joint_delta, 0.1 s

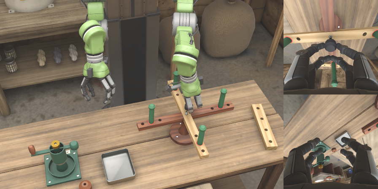R joints 11 -23 37 118 124 144 60, 424 -261 1001, 34 -6 -94, 58 80 16, 55, tips 19 -35 146, 18 36 147, -18 35 146, -18 -35 147. L joints -20 8 49 55 103 152 125, 537 85 981, 2 21 -98, -99 11 0, 25, tips 18 20 146, 18 -22 146, -18 -6 142, -18 6 142. Torso joints 789. Base. Camera 1383 -349 2003, -67 18 -72, 26 97 0

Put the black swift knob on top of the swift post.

R500500500500500500500499t500500500i500500500m500501500r500499500 L497512461517526477526485t500483494i500524491m500509495r500491496 B500500500
